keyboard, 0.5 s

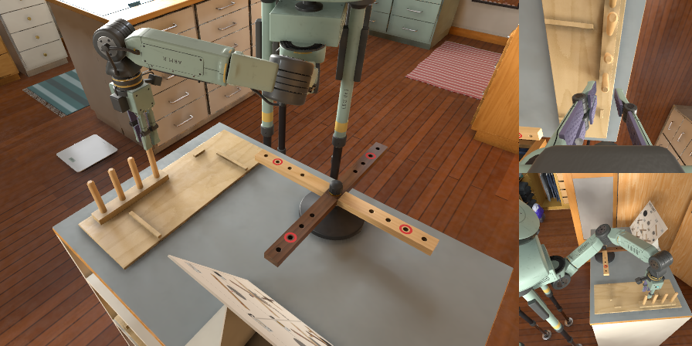R -300 524 719, 0 100 0, -82 0 57, 30. Base. Camera 685, -2 67 74, 100 2 0

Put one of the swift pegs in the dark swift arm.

> f40 w1
